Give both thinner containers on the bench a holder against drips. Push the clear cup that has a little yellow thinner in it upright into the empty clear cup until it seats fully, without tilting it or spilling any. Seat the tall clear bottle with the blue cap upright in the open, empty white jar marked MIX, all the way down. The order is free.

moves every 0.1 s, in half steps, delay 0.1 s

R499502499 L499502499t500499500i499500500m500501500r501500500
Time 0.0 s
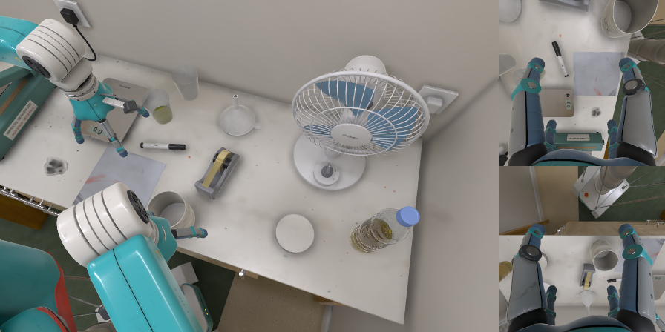C566 R463631268499600500455499589126t500427623i572500623m500572623r428500623e495594204 L426638336500600500546500411126t500573623i573500623m500427623r427500623e360602360

L500510511t500491500i491500500m500509500r509500500
L502522530503500500500t500488500i488500500m500512500r512500500
L505536552506500497500t500489500i489500500m500511500r511500500
L508548569506498497500t500497501i494500501m500506501r506500501
L508552575507498498500t500485501i476500501m500524501r524500501
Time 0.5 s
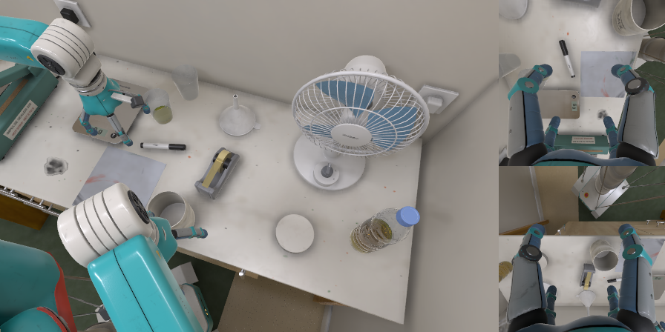C566 R463631268499600500455499589126t500427623i572500623m500572623r428500623e495594204 L427643345501600502546501411108t500560623i561500623m500440623r440500623e358603359

L508554578508498497500t500501500i499500500m500501500r501500500
L510556579508500497500t500502499
L510556579508500497500t500505498i510500498m500490498r490500498
L508554578508498497500t500501499
L510552576508498497500
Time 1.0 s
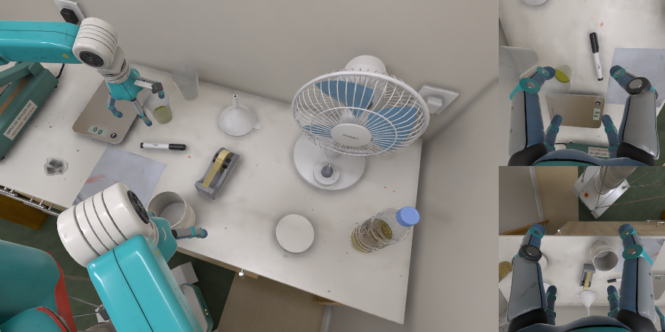C566 R463631268499600500455499589126t500427623i572500623m500572623r428500623e495594204 L430658367503600509547507412103t500559623i558500624m500442624r442500624e356608359

L508544564
L505534547506500497500
L500520528
L500508511
hold
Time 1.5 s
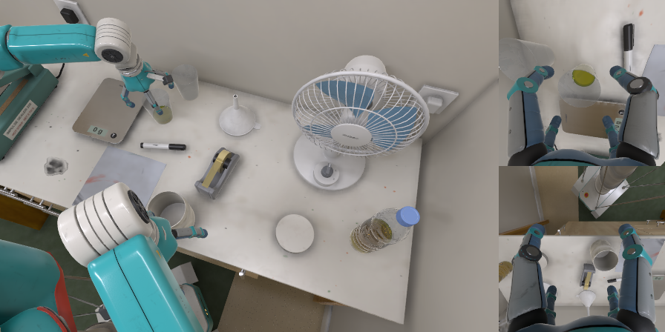C566 R463631268499600500455499589126t500427623i572500623m500572623r428500623e495594204 L432667380504599513548509413104t500559623i559500623m500441623r441500623e358613360

hold
hold
hold
L497518503t500496500i496500500m500504500r504500500
L496536507t500494501i492500501m500508501r508500501
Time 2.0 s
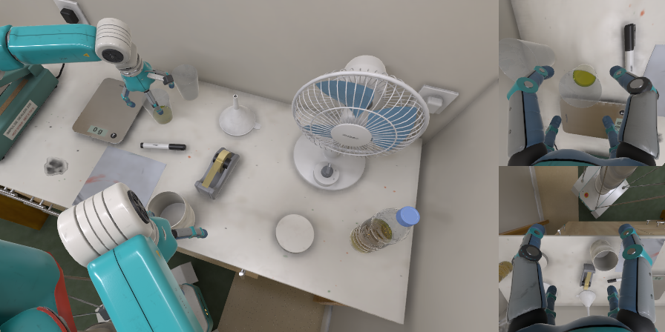C566 R463631268499600500455499589126t500427623i572500623m500572623r428500623e495594204 L432667380504599513548510413104t500559623i559500623m500441623r441500623e358613360

L494544509500498500500t500496500i497500500m500503500r503500500
L494540509t500495501i492500501m500508501r508500501
L497532506t500500499i501500500m500499500r499500500
L500522503t500497500i492500500m500508500r508500500
L499512501t500502499i503500499m500497499r497500499
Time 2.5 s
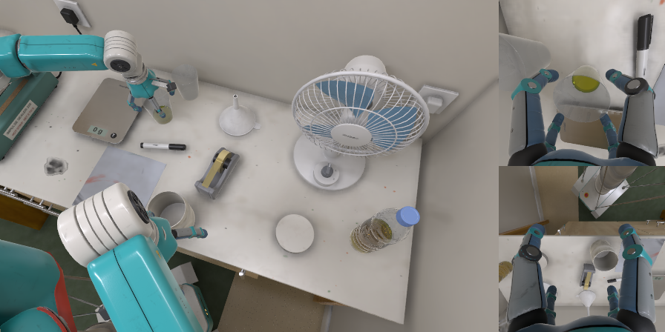C566 R463631268499600500455499589126t500427623i572500623m500572623r428500623e495594204 L431677383504599513549510413091t500553623i551500624m500449624r449500624e359618360

Lt500502500
L499500499
Lt500495500i495500500m500505500r505500500
Lt500486500i487500500m500513500r513500500
hold
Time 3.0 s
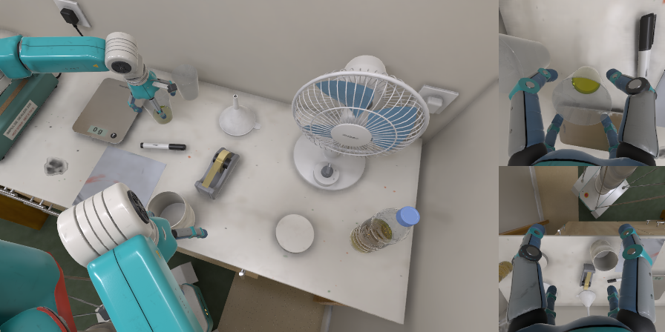C566 R463631268499600500455499589126t500427623i572500623m500572623r428500623e495594204 L431678383504599513549510413089t500552623i551500623m500449623r449500623e359618360

Li488500500m500512500r512500500
Lt500507500i499500500m500501500r501500500
Lt500501500i490500499m500509499r510500499
Lt500493499i481500496m500519496r519500496
Lt500485498i474500494m500525494r526500494
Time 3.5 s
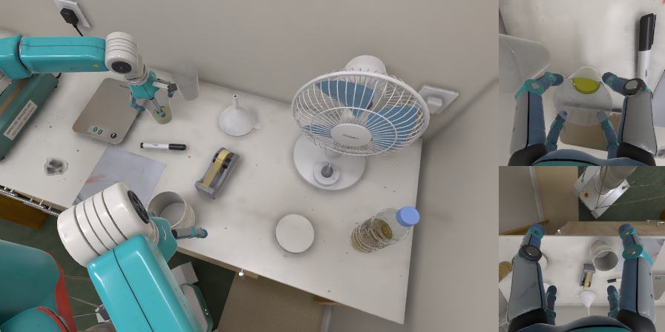C566 R463631268499600500455499589126t500427623i572500623m500572623r428500623e495594204 L431678383504599513549510413074t500546623i543500623m500459623r457500623e359618360

hold
Lt500488498
Li477500494
Lr523500494
hold
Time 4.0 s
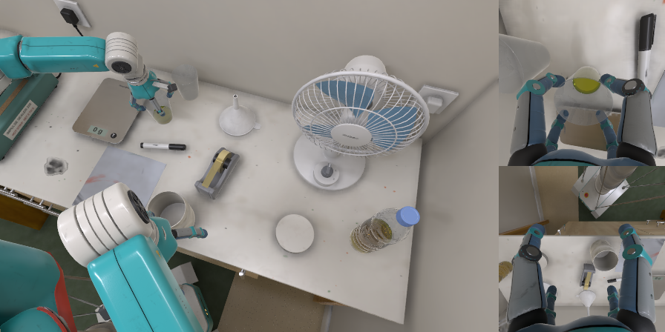C566 R463631268499600500455499589126t500427623i572500623m500572623r428500623e495594204 L431678383504599513549510413070t500544623i541500623m500461623r459500623e359618360

hold
L497494500
L497484500
L500464500
L500442500
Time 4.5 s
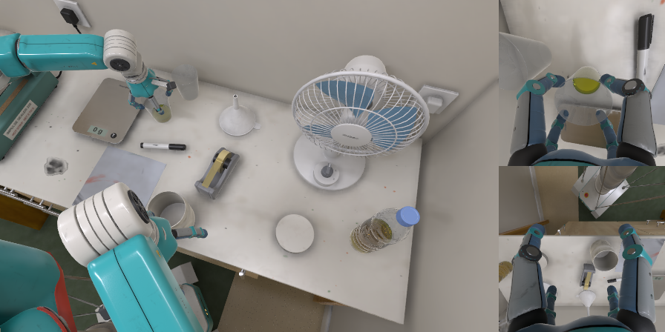C566 R463631268499600500455499589126t500427623i572500623m500572623r428500623e495594204 L431674383504599514549510413070t500544623i540500623m500461623r459500623e358616360

L504424504
L509418511
L519426524
L530438538
L545462552501500501500
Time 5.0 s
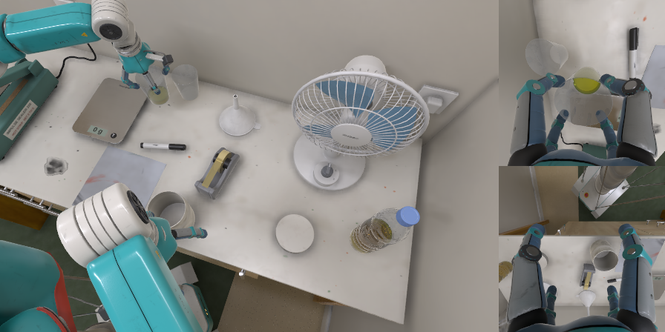C566 R463631268499600500455499589126t500427623i572500623m500572623r428500623e495594204 L434655387504599513549509413070t500544623i540500623m500461623r459500623e361611360

L552484561
L552496561
L548498557
L535500545
L523502531
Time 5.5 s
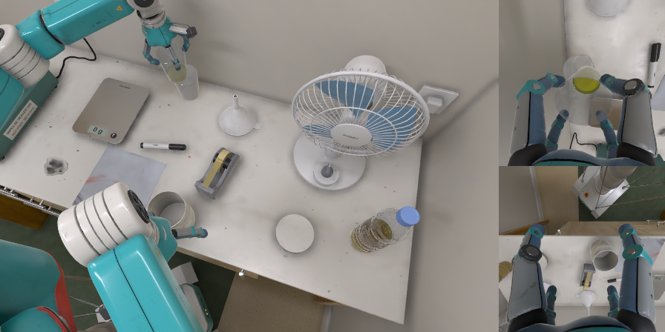C566 R463631268499600500455499589126t500427623i572500623m500572623r428500623e495594204 L448651402504599513549510413070t500544623i540500623m500461623r459500623e382612360

L513502518
hold
L501500501
hold
hold
